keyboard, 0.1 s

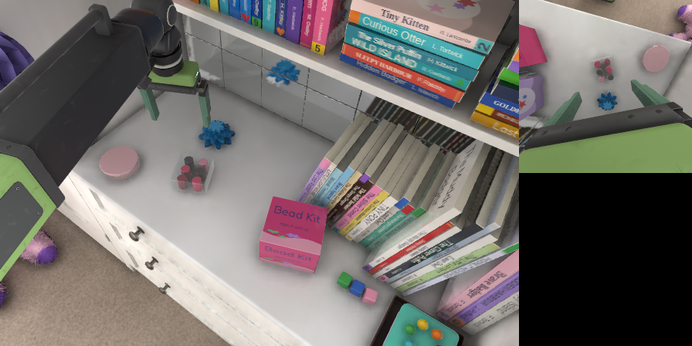R -171 587 617, 1 100 6, -99 0 17, 110. Camera 816, 1 79 61, 100 -1 0

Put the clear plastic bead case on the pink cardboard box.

> f10
